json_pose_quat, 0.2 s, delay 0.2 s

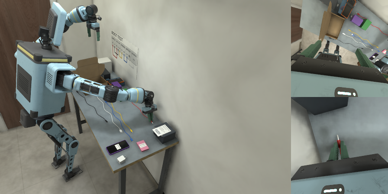R 467 -696 878, -10 -34 -94, -97 26 1, 9. L 429 -48 1367, 0 0 -100, 0 -100 0, 110. Base. Camera -460 -1399 1907, 63 53 -57, 68 -73 7
{"right": {"position": [0.467, -0.696, 0.878], "rotation": [0.145, 0.599, -0.780, 0.106], "gripper": 0.009}, "left": {"position": [0.429, -0.048, 1.367], "rotation": [0.000, -1.000, 0.000, -0.001], "gripper": 0.110}, "base": [0.000, 0.000, 0.000]}

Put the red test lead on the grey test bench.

{"right": {"position": [0.468, -0.699, 0.929], "rotation": [0.158, 0.617, -0.761, 0.125], "gripper": 0.000}}
